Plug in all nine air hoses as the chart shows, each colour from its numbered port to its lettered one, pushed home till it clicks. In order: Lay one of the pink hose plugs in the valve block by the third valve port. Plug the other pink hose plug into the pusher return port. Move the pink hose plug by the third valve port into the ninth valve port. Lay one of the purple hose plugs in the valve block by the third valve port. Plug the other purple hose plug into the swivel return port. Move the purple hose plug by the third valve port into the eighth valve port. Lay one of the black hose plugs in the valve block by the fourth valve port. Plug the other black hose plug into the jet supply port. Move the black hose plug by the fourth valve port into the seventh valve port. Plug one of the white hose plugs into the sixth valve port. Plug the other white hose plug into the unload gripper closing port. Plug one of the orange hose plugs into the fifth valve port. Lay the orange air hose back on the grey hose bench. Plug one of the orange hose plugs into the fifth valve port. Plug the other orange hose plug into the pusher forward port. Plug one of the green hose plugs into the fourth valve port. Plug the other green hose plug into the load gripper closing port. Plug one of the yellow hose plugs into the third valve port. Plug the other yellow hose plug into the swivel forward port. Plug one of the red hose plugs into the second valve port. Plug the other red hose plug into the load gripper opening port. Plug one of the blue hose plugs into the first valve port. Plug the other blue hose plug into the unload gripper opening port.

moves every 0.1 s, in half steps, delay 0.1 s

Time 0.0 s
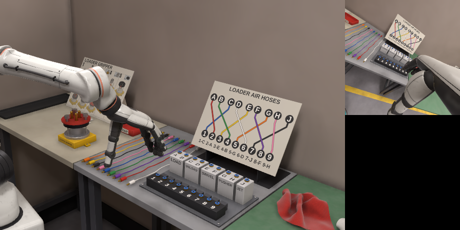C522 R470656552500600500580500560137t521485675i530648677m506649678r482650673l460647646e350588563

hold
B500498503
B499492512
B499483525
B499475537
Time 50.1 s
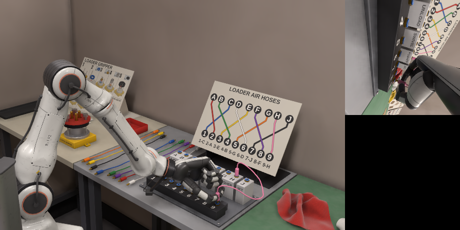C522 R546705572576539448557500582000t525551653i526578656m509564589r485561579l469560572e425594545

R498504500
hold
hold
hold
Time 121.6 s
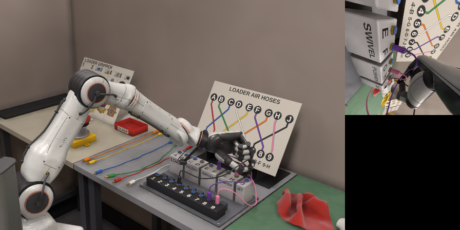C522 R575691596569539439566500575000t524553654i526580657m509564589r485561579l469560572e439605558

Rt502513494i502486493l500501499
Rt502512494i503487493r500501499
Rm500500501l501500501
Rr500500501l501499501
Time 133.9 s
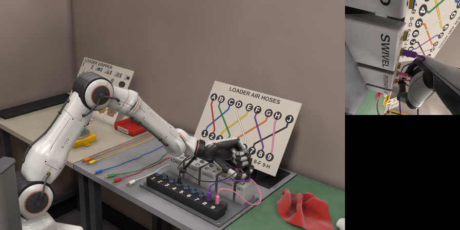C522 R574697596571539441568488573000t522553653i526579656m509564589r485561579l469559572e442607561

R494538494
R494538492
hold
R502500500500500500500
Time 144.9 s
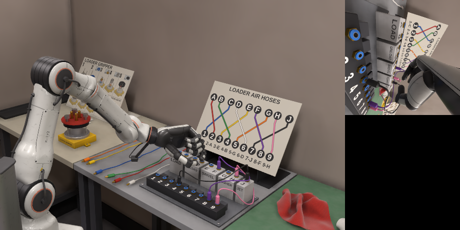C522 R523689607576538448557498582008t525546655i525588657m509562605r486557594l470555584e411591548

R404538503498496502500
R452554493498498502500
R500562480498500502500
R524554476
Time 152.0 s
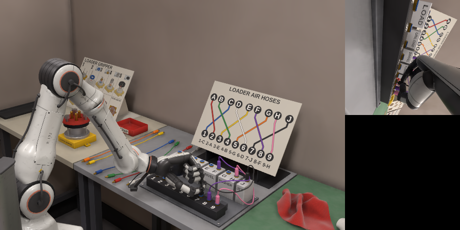C522 R531707585577539449557495582000t521552654i526578657m509564588r486562579l468560572e422594550

R494526494
R494520494
hold
hold
R496510498t504512494i503487492
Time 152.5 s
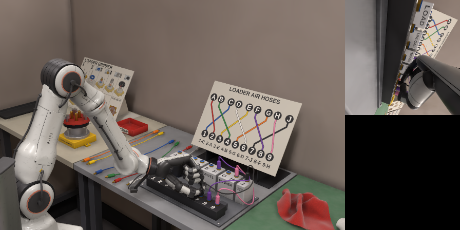C522 R531708585577539449556495582000t520552654i526579657m509564588r486562579l468560572e422595551

R498502498t501500500i500499500
R498500500t500499500i499501500
R496496500t500498500i499502500
R484480508502496498500t500498500i500502500
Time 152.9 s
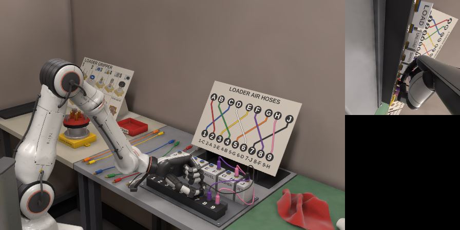C522 R531708585576539449557496582000t521551654i526580658m509564588r486562579l468560572e421594550

R466460518506492498500t500497500i500502500
R448454527508486506500t501494500i499507499m500499506r500498505l501498504
R438462533510480518500t503496500m500499508
R436474537510476526500m500499508r500497510l501497508
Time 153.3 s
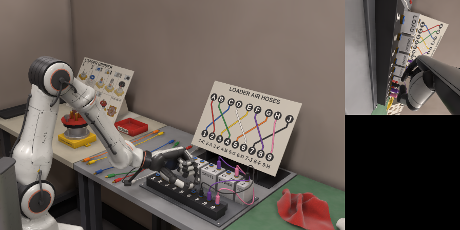C522 R523701590579543457550494586006t521546654i526585657m509563592r486560582l469558574e409590540

R435486539508472530500t502500501m499500509r500499506l500499505
R436494537506470532500m499500508r500500505l501499503
R444494533504472532500m500500503r500500503l501500502
R448494531502472534500m500500503r500500503l501500502
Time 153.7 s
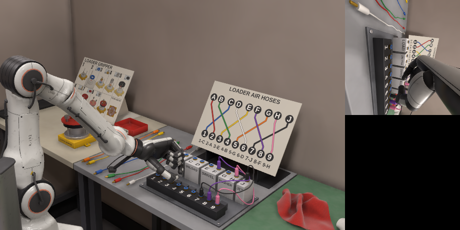C522 R509699600575561475532498595008t524546655i525588657m509562603r486559589l469556580e397588528

R448494533500470534500r500500503l500500502
R450492533500470532500r500499502l500500502
R452492531498470532500m500500501l501500502
R452494533496470534500m500500501r500499501
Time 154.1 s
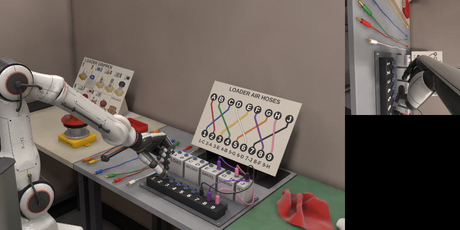C522 R497699607563577490510505599008t524546655i525588657m509562605r486558593l469556583e393588524

R454494533496470534500l501499501
R456496531494468534500
R456498531494468534500
R458502533492468536500
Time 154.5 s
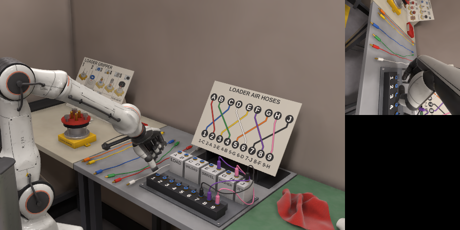C522 R486699615544590499485509599008t524546655i525588657m509562605r486557594l470555584e397588528

R456506535492468538500
R456512535492468538500
R458518535492468538500
R462532532491472540500
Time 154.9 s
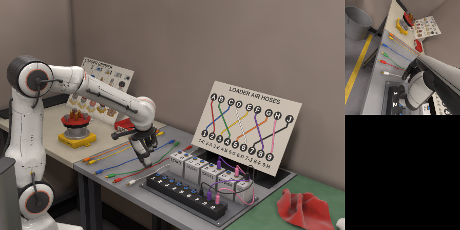C522 R475701622520598501460507591008t524546655i525588657m509562605r486557594l470555584e410589538

R470546528489476542500
R480558520488480538500
R490564514488486534500
R496558508490494524500
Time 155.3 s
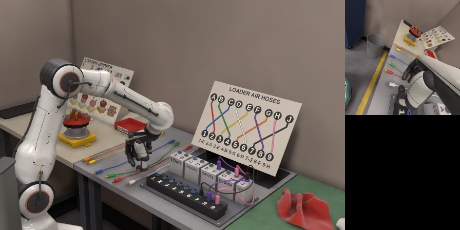C522 R468712627492599493443501582008t524546655i525588657m509562605r486557594l470555584e429598553

R498548502494500512500
R498524500498500504500
R498506498
hold
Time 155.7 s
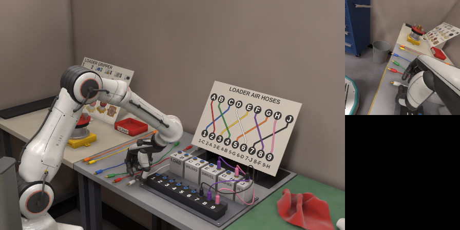C522 R467720628484598488442500581008t525546655i525588657m509562605r486557594l470555584e434601558

hold
hold
R498502498500502504500
R496504496498502506500t499500499
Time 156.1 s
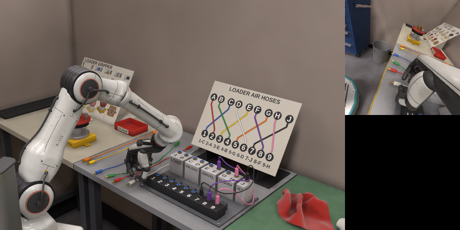C522 R467720628483598489442499582008t525546655i525588657m509562605r486557594l470555584e434602558

R496506494496502506500
R494506492496504506500
R492506492496504506500
R494506494496502506500t500500501
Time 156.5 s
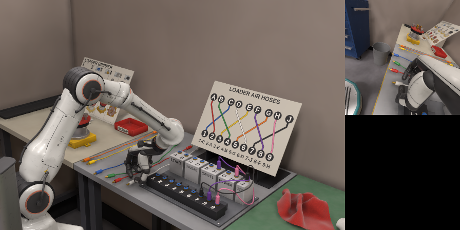C522 R466722626478597486445499583008t524546654i525588657m509562605r486557594l470555584e436603558

R496506496
R498506498
R498508498
R498508498
